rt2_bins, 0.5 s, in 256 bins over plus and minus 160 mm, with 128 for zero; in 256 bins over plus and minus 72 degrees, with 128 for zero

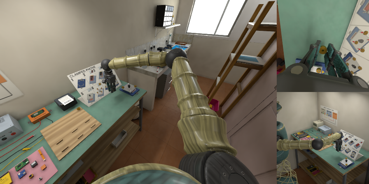R 840 -201 109, -1 0 -100, 95 32 0, 22. Base. Camera 124 -45 634, 67 -40 -62, -51 -86 0

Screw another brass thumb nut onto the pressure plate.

0 165 44 129 128 128 202 226 128 128 128
